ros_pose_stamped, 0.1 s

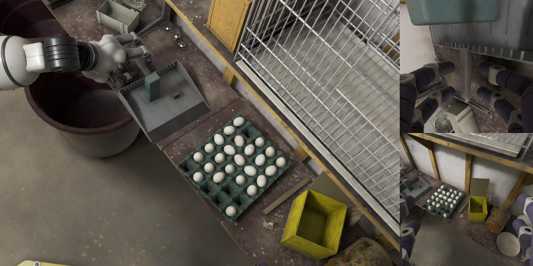R 671 -280 504, 64 54 -54, 66 -75 5, 202, tips 29 -117 235, 29 116 235, -29 116 235, -29 -116 235. L 731 599 46, 70 17 -69, -70 -2 -71, 47, tips 29 36 234, 29 -36 235, -29 -36 235, -29 36 235. Camera 416 -152 1166, 31 33 -89, 87 -48 12
right_pose: {position: {x: 0.6709, y: -0.2803, z: 0.5038}, orientation: {x: -0.816, y: -0.323, z: -0.455, w: 0.151}}
right_gripper: {position: 0.2017}
right_thumb: {thumb_x: 0.0295, thumb_y: -0.1166, thumb_z: 0.2347}
right_index: {index_x: 0.0295, index_y: 0.1164, index_z: 0.2347}
right_middle: {middle_x: -0.0295, middle_y: 0.1164, middle_z: 0.2347}
right_ring: {ring_x: -0.0295, ring_y: -0.1164, ring_z: 0.2347}
left_pose: {position: {x: 0.7311, y: 0.5987, z: 0.0460}, orientation: {x: -0.678, y: 0.622, z: -0.219, w: 0.324}}
left_gripper: {position: 0.0469}
left_thumb: {thumb_x: 0.0295, thumb_y: 0.0364, thumb_z: 0.2343}
left_index: {index_x: 0.0295, index_y: -0.0361, index_z: 0.2346}
left_middle: {middle_x: -0.0295, middle_y: -0.0361, middle_z: 0.2346}
left_ring: {ring_x: -0.0295, ring_y: 0.0362, ring_z: 0.2346}

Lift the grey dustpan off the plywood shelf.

right_pose: {position: {x: 0.6710, y: -0.2803, z: 0.5036}, orientation: {x: -0.816, y: -0.324, z: -0.455, w: 0.151}}
left_pose: {position: {x: 0.7487, y: 0.6008, z: 0.0390}, orientation: {x: -0.677, y: 0.622, z: -0.221, w: 0.326}}
left_gripper: {position: 0.0466}
left_thumb: {thumb_x: 0.0295, thumb_y: 0.0360, thumb_z: 0.2340}
left_index: {index_x: 0.0295, index_y: -0.0367, index_z: 0.2344}
left_middle: {middle_x: -0.0295, middle_y: -0.0367, middle_z: 0.2344}
left_ring: {ring_x: -0.0295, ring_y: 0.0368, ring_z: 0.2344}
